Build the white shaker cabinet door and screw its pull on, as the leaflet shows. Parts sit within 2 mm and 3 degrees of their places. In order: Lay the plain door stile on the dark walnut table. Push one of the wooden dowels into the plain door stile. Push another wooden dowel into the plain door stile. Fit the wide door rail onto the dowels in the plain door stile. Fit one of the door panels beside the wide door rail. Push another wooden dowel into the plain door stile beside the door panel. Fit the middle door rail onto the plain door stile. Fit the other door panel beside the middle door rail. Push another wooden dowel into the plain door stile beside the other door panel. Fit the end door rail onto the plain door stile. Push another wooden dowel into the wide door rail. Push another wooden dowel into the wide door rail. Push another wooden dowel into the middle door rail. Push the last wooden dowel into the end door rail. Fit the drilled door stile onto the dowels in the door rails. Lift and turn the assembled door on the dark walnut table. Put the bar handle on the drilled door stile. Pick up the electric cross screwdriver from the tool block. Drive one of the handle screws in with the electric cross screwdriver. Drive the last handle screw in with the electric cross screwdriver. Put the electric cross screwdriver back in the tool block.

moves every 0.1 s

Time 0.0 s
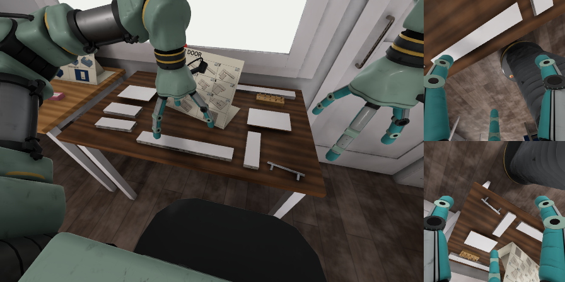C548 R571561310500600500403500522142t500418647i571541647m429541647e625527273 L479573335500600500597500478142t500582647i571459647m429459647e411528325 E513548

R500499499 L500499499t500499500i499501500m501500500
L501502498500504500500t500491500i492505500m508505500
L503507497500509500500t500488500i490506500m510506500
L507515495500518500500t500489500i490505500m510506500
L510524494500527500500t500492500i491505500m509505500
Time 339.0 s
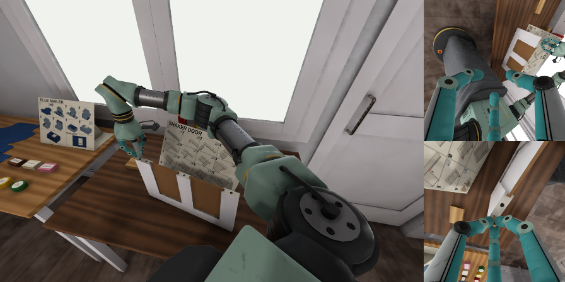C538 R430603361500600500460500408003t500490646i508505646m491505646e500556356 L390554238538582543459473587046t500531646i527485646m473484646e380540152 E452538

R502502500
R501502500
R501502500
hold
R502501499
hold
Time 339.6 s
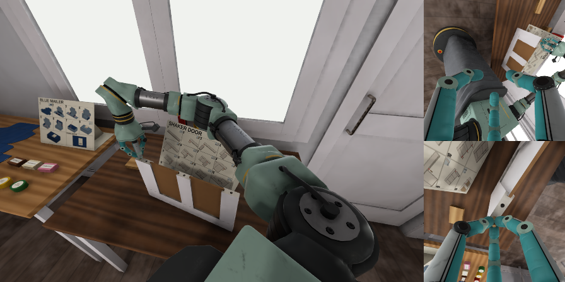C538 R430604361500600500460500408003t500490646i508505646m491505646e500557356 L390554238538582543459473587046t500531646i527485646m473484646e380540153 E452538

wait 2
Rt500503499i496498498m504498498
Rt500499500i499500500m501500500
Rt500498500i501501500m499501500
Rt500497500i503501500m498501500
Rt500497500i504502500m497502500
Rt500493500i508504500m493504500
Rt500485500i514508500m486508500
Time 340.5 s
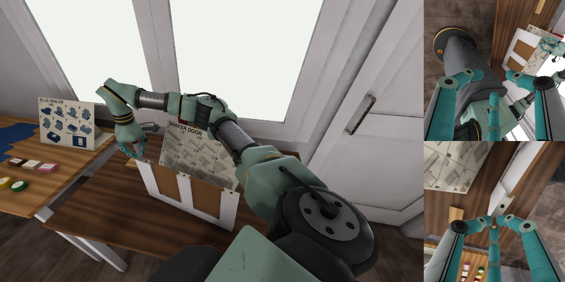C538 R430605361500600500460500408013t500485647i512507646m487507646e500557356 L390554238538582543459473587046t500531646i527485646m473484646e380540152 E452538

Rt500484500i514509500m486508500
Rm490506500
hold
Rm498502500
hold
Ri501500500
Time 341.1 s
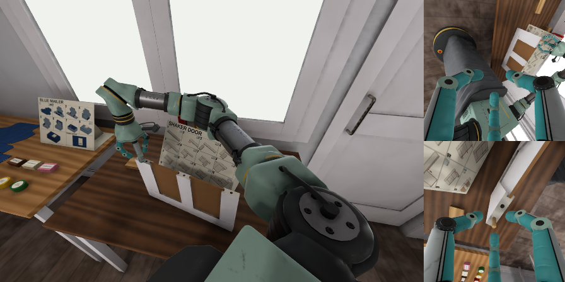C538 R430605361500600500460500408046t500469647i527515646m473516646e500557356 L390554238538582543459473587046t500531646i527485646m473484646e380540152 E452538

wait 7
R501501498
R499505496
R498515495
R498528496
R499541497
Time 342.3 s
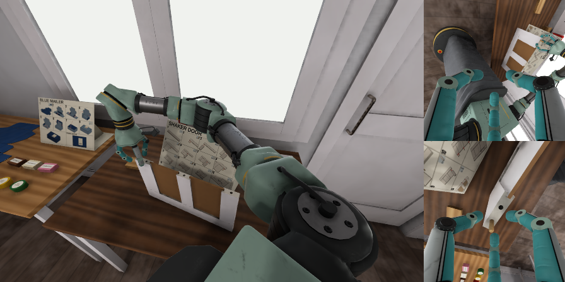C538 R429610359500600500460500408046t500469647i527515646m473516646e499560356 L390554238538582543459473587046t500531646i527485646m473484646e380540153 E452538

R501549499
R501547499500499500500
R502539500
R502528499
R502519500500500500500
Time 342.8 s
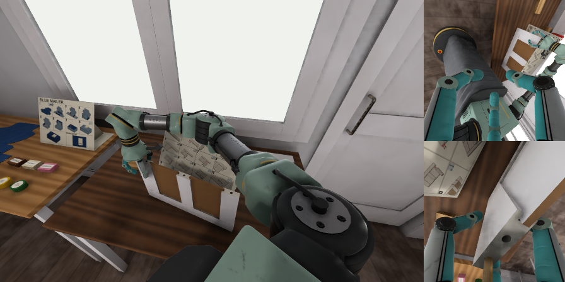C538 R429625359500600500461500408046t500469647i527516646m473516646e499571354 L390554238538582543459473587046t500531646i527485646m473484646e380540152 E452538

R501514500
R502512500
R502514499
R502515500
R502517500
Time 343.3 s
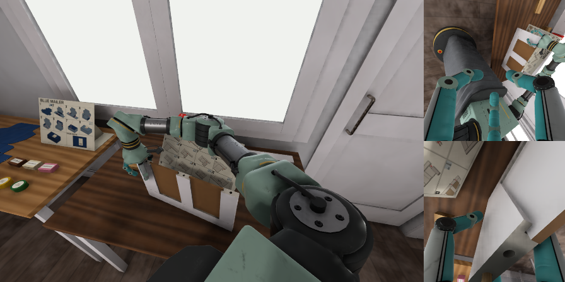C538 R428629360500600501461500408046t500469647i527516646m473516646e499573355 L389554239538582543459473587046t500531646i527485646m473484646e379540153 E452538

R503519500
R503519500
hold
hold
hold
R504509500
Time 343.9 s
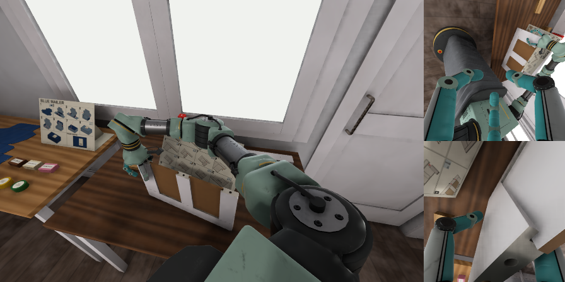C538 R427630360499600501461501408046t500469647i527516646m473516646e498574355 L389554239538582543459473587046t500531646i527485646m473484646e379540154 E452538

R504500500
R504485500
R503466500
R502442500
R502422499
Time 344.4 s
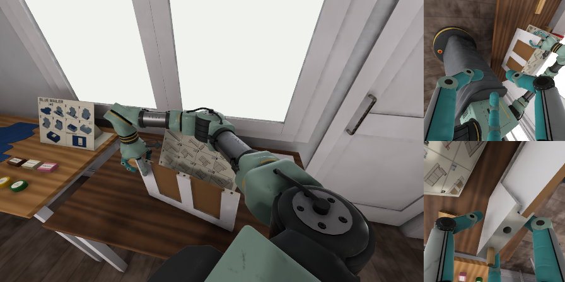C538 R429620359500600500461500408046t500469647i527515646m473516646e500569354 L390554238538582543459473587046t500531646i527485646m473484646e380539152 E452538

R503412498
R506412500500501500500
R523429506499503500500e511457504
R544450514499505500500e534473511
R566473521499507500500e557491517
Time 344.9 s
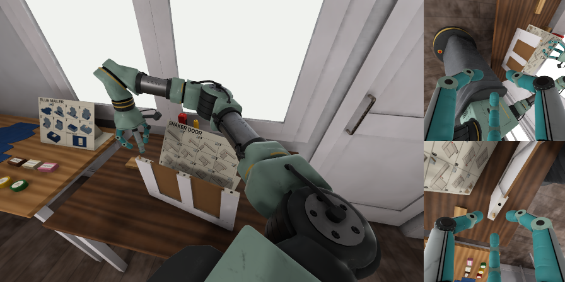C538 R434593361500600500459500409046t500469647i527516646m473516646e503549357 L390554238538582543459473587046t500531646i527485646m473484646e380540153 E452538

R580487525500509500500
R587495526500510500500
R589499526500510499500
R588499526500510499500
R587499526500510499500
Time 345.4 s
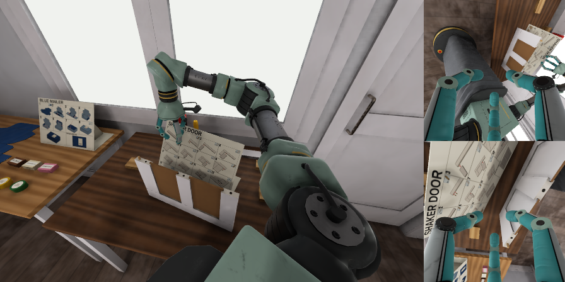C538 R468590372500600500446500416046t500469647i527515646m473516646e533550362 L389554238538582543459473587046t500531646i527485646m473484646e379540152 E452538

R587499526499510500500
R588499526499510500500
R588499526500510500500
R588499526500510499500
R588499526500510499500
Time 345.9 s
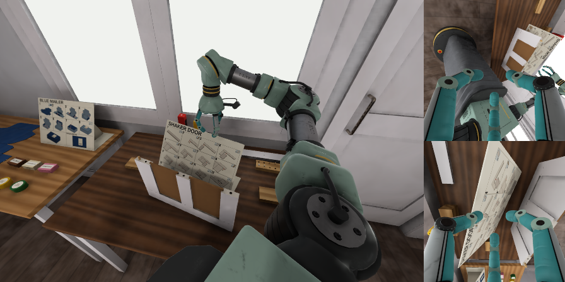C538 R502590383500600500435500424046t500469647i527515646m473516646e562551357 L389554238538582543459473587046t500531646i527485646m473484646e379540152 E452538

R587499526500510499500
R587499526500510500500
R587499526500510500500
R588499525500510500500
R588499525500510499500
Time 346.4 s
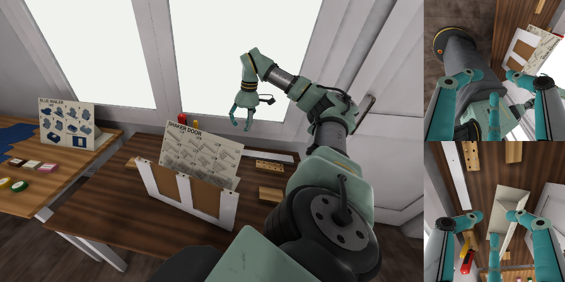C538 R536590394499600499426499433046t500469647i527515646m473516646e583552348 L389554239538582543459473587046t500531646i527485646m473484646e379540153 E452538

R587499525500510499500
R587500526501510499500
R585506525501510499500
R582516524501510499500
R571536520500508499500
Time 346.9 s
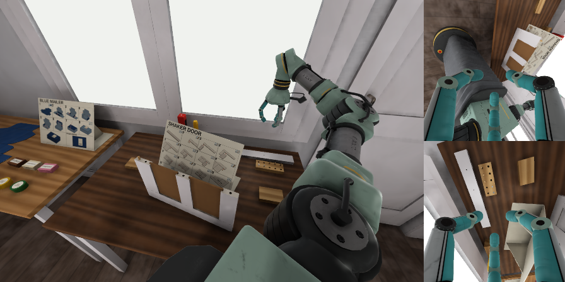C538 R566592404500600500418499443046t500469647i527515646m473516646e591554341 L389554239538582543459473587046t500531646i527485646m473484646e379540153 E452538

R557555516500507499500
R537572510
R520582505
R507587501
R502589499
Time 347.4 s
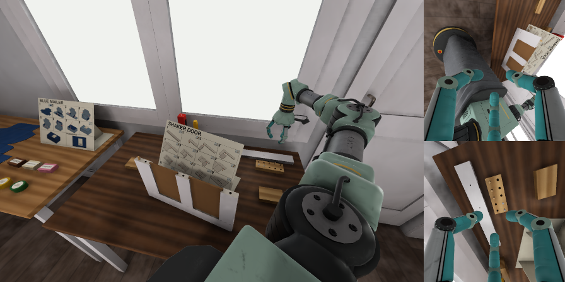C538 R582623409501600499415500447046t500469647i527515646m473516646e593556340 L389554239538582543459473587046t500531646i527485646m473484646e379540153 E452538

R499588499
R499584498
R499572498
R499556498
R499535499
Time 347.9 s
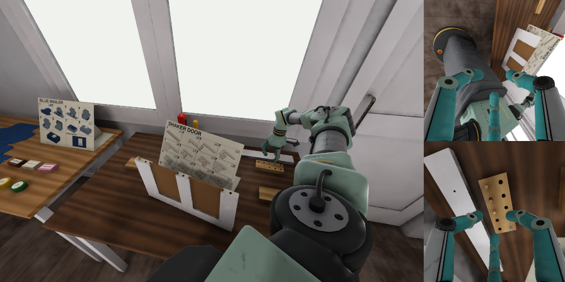C538 R582652408501600499415500448046t500469647i527515646m473516646e586561345 L389554239538582543459473587046t500531646i527485646m473484646e379540153 E452538

hold
hold
hold
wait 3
R500498498
R499498497
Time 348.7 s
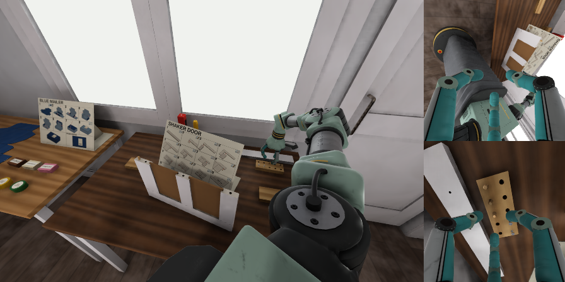C538 R582655409500600499415500448046t500469647i527515646m473516646e584563347 L389554239538582543459473587046t500531646i527485646m473484646e379540153 E452538

R498497497
hold
hold
hold
Rt500502500i498499500m502499500
Rt500511500i491495500m509495500
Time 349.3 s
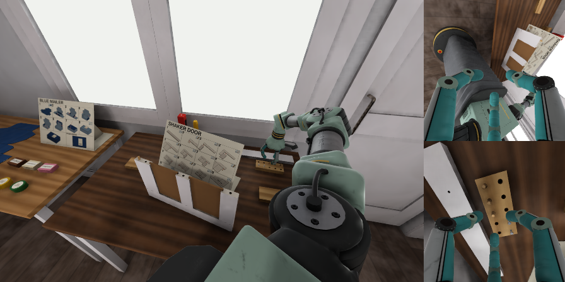C538 R581655408500600499415500448045t500470647i527515646m474516646e584562346 L389554239538582543459473587046t500531646i527485646m473484646e379540153 E452538

Rt500512500i490494500m510494500
Rt500511500i490494500m510494500
Rt500503499i496498499m504497499
Rt500501500i499499500m501499500
Rt500502499i498499499m502499499
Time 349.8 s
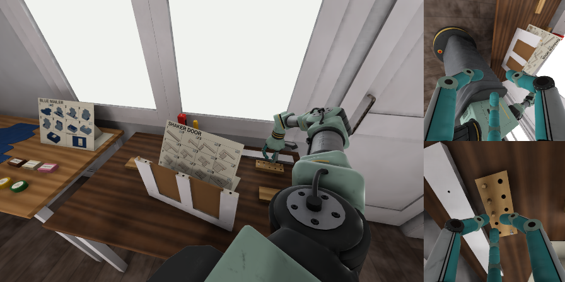C538 R581655408500600499415500448021t500482646i517509646m484509646e584562346 L389554239538582543459473587046t500531646i527485646m473484646e379540153 E452538

Rt500505499i494497498m506497498
Rt500499500i499500500m501500500
Rt500502500i497498499m503498499
Rt500499501i501501501m499501501
Rt500503499i497498499m503498499
Rt500499500i501501501m499501501
hold
Ri502501501m498501501
hold
R500499499t500500501
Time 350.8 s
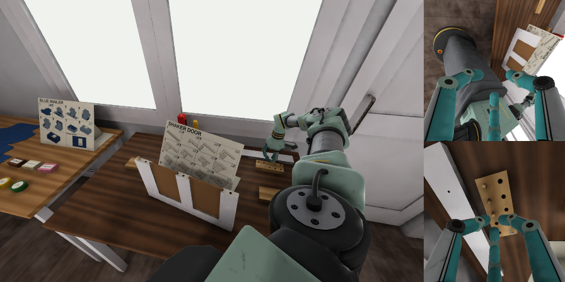C538 R581655408500600499415500448016t500483646i514508646m486508646e584562346 L389554239538582543459473587046t500531646i527485646m473484646e379540153 E452538

R501503499501500501500
R502508499
R502513499
R501516499
R501515499501501500500
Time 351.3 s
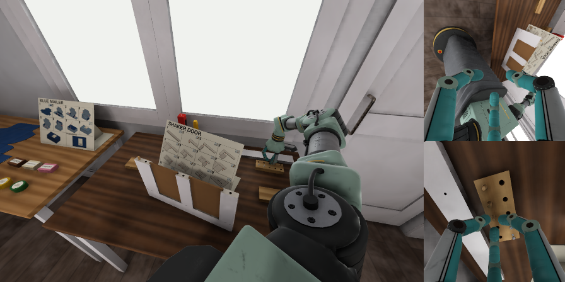C538 R582659408500600500415500448016t500484647i514508646m486508646e582564347 L389554239538582543459473587046t500531646i527485646m473484646e379540153 E452538

R500513499
R501508499
hold
hold
hold
Rt500503499i499499500m501499500
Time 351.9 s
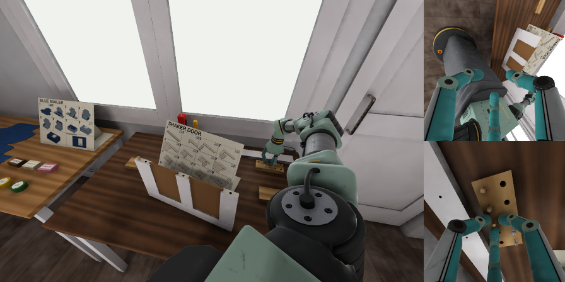C538 R582663409500600501414500449016t500484647i514508646m486508646e581566348 L389554239538582543459473587046t500531646i527485646m473484646e379540153 E452538

Rt500506499i497498500m504498500
Rt500505500i496498500
Rt500504500i496498500m504498500
Rt500504500i496498500m504498500
Rt500505500i496498500m504498500
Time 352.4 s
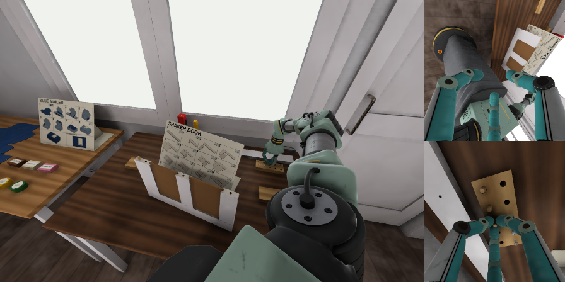C538 R582663409500600501414500449006t500490646i510506647m490506647e581566348 L389554239538582543459473587046t500531646i527485646m473484646e379540153 E452538

Rt500501500i499499500m501499500
Rt500503498i495497497m505497497
Rt500506496i491495494m509495494
Ri492495495m508495495
hold
Rt500505497i493496496
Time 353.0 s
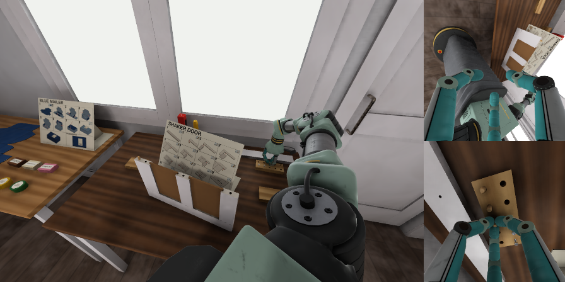C538 R582663409500600501414500449003t500491646i509505646m492505646e581566348 L389554239538582543459473587046t500531646i527485646m473484646e379540153 E452538

Rm507496496
hold
hold
R500492498
R499483498500499500500
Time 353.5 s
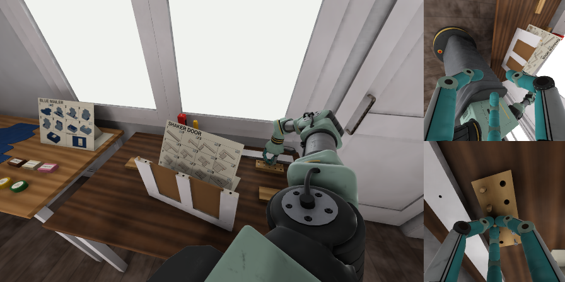C538 R582662408500600501414500449003t500491646i509505646m492505646e581566348 L389554239538582543459473587046t500531646i527485646m473484646e379540153 E452538

R497469496
R493456492499498500500
R485443486499497500500
R478433480499496500500
R472427475500495500500
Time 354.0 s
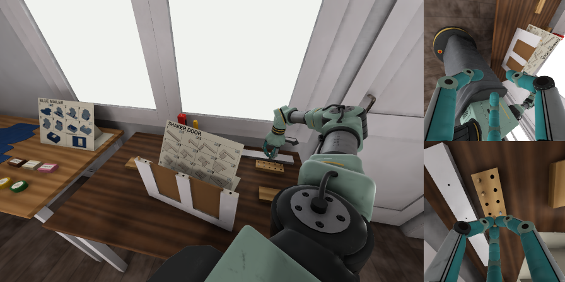C538 R577643404499600500416499445003t500491646i509505646m492505646e591559342 L389554239538582543459473587046t500531646i527485646m473484646e379540153 E452538

R470424473500495500500
R469423472500495499500
R469423472500495499500
R468423472500495500500e509494491
R468424471499494500500e503495496
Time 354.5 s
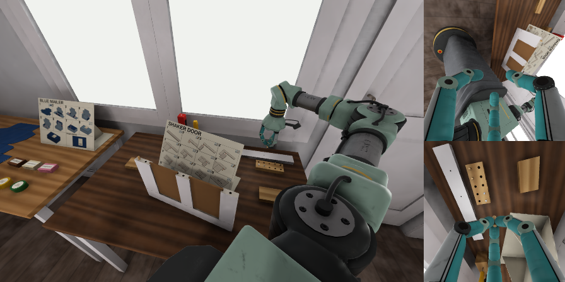C538 R565614394500600501420501440003t500491646i509505646m492505646e600554333 L389554239538582543459473587046t500531646i527485646m473484646e379540153 E452538

R466425470499494500500e498496501
R463429467499494500500
R455438462499493500500
R448450456499491500500
R442467450499490500500
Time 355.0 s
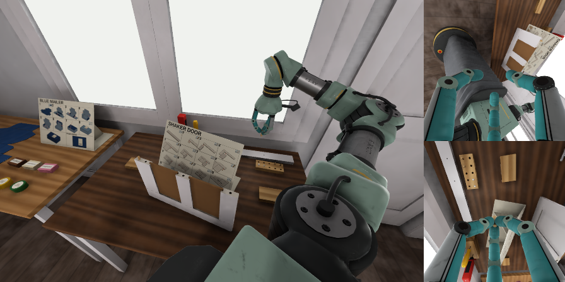C538 R548589381500600501426501433003t500491646i509505646m492505646e599552335 L389554239538582543459473587046t500531646i527485646m473484646e379540153 E452538

R438482446499489500500
R437497445499489500500
R439506446498489501500
R448510454498491501500
R459509463498493501500
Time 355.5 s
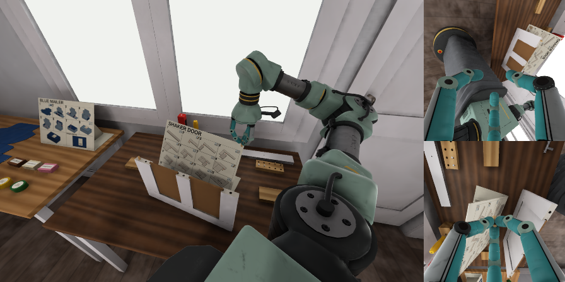C538 R526588361500600501436501423003t500491646i509505646m492505646e591553342 L389554239538582543459473587046t500531646i527485646m473484646e379540153 E452538

R475506476
R487502487
hold
hold
hold
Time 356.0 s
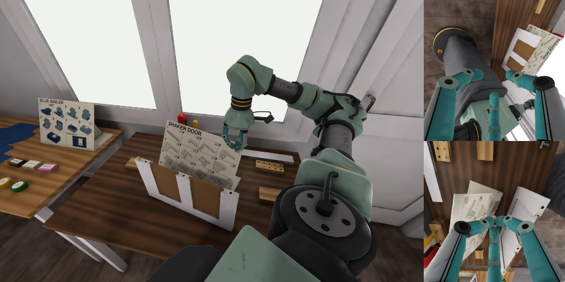C538 R521590357500600500438500422003t500491646i509505646m492505646e586553345 L389554239538582543459473587046t500531646i527485646m473484646e379540153 E452538

R501499499500499500500
hold
hold
hold
B502500505
B507499518
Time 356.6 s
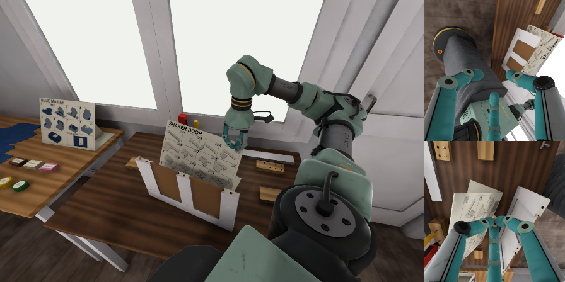C538 R521590357500600500438500421003t500491646i509505646m492505646e587553345 L389554239538582543459473587046t500531646i527485646m473484646e378540154 E452538

B514498536
B520498552
B524498562
B525497564
B523497557
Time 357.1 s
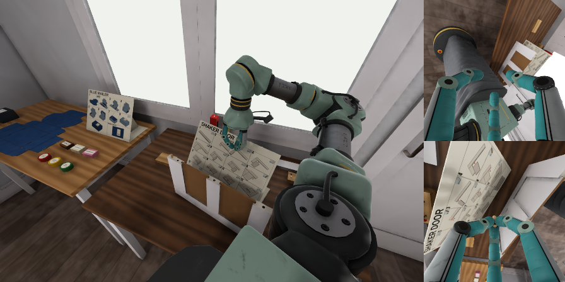C538 R521590357500600499438500421003t500491646i509505646m492505646e590553342 L389554239538582543459473587046t500531646i527485646m473484646e379540154 E452538

B517498543
B509499524
hold
hold
hold
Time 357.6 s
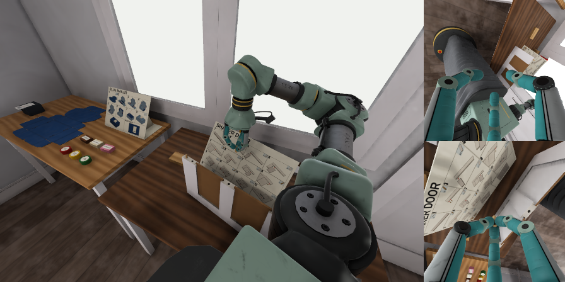C538 R521589356500600500438500421003t500491646i509505646m492505646e587553345 L390554238538582544459472587046t500531646i527485646m473484646e379540153 E452538

R499500501
hold
hold
hold
hold
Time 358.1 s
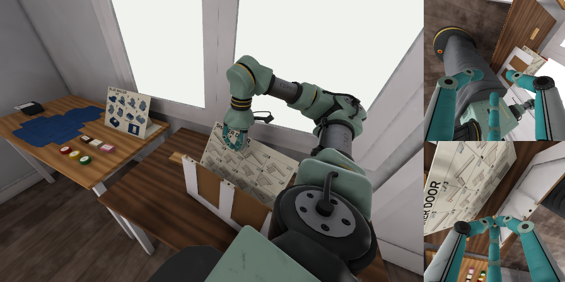C538 R521590357500600500438500421003t500491646i509505646m492505646e587553345 L389554239538582543459473587046t500531646i527485646m473484646e379540153 E452538

R500498498
R491499499 L501499499
R479501500
R461501501
R446502502
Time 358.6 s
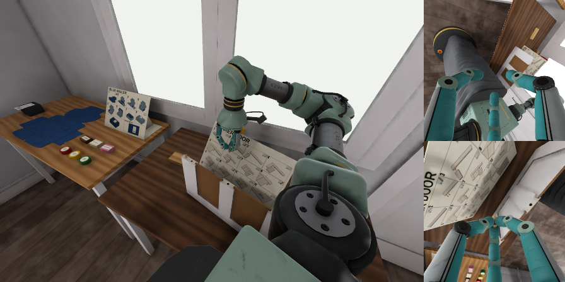C538 R516590357500600500438500421003t500491646i509505646m492505646e581554349 L389554239538582543459473587046t500531646i527485646m473484646e379540153 E452538

R434501502
R429503502
R431512501
R438522501
R453527500
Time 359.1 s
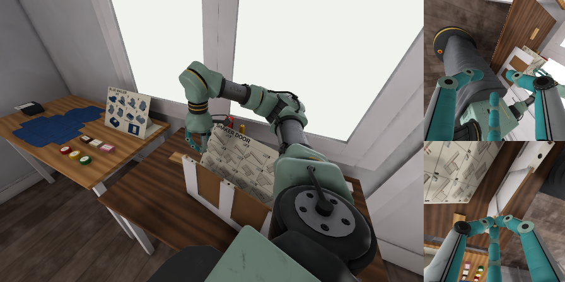C538 R488595358501600499438500421003t500491646i509505646m492505646e556558360 L389554239538582543459473587046t500531646i527485646m473484646e380540153 E452538

R467526500501500501500
R482518500
hold
hold
hold
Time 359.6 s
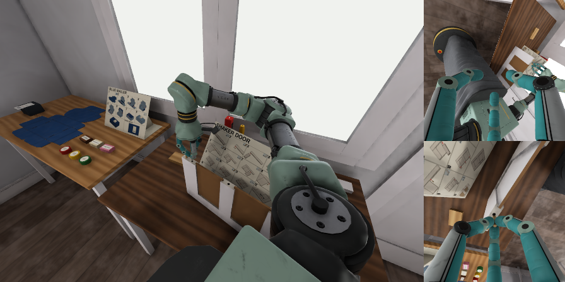C538 R481601358500600500438500421003t500491646i509505646m492505646e548562361 L389554239538582543459473587046t500531646i527485646m473484646e379540153 E452538

hold
L501499499
hold
hold
R502499500
hold
hold
R502499499
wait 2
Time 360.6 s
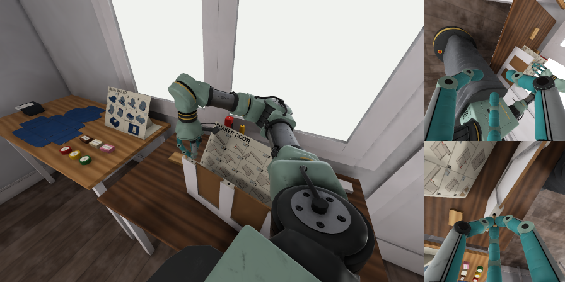C538 R481601358500600500438500421003t500491646i509505646m492505646e549562361 L389554239538582543459473587046t500531646i527485646m473484646e379540153 E452538

hold
R500499500500501500500
R499499500
hold
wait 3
R501500499
